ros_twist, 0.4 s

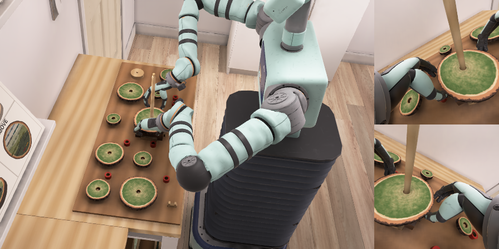R 453 -40 60, 4 35 -94, 99 -13 -1, 38, tips 13 14 105, 20 65 106, 5 65 105. L 454 93 61, 2 -33 -95, -100 -8 1, 49, tips 8 -10 104, 16 -74 105, 3 -69 105. Base. Camera 347 1019 1083, -2 -69 -72, -99 -8 10

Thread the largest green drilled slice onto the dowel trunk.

right_twist: {linear: {x: 0.000, y: -0.001, z: -0.014}, angular: {x: 0.00, y: 0.00, z: 0.00}}
right_gripper: {position: 0.023}
right_thumb: {thumb_x: 0.000, thumb_y: 0.000, thumb_z: 0.000}
right_index: {index_x: 0.002, index_y: 0.001, index_z: 0.001}
right_middle: {middle_x: 0.000, middle_y: 0.000, middle_z: 0.000}
left_twist: {linear: {x: 0.001, y: -0.001, z: -0.013}, angular: {x: 0.00, y: 0.00, z: 0.00}}
left_gripper: {position: 0.051}
left_thumb: {thumb_x: -0.002, thumb_y: 0.007, thumb_z: 0.002}
left_index: {index_x: -0.002, index_y: -0.004, index_z: 0.002}
left_middle: {middle_x: 0.000, middle_y: -0.002, middle_z: 0.003}
cmd_vel: {linear: {x: 0.000, y: 0.000}, angular: {z: 0.000}}
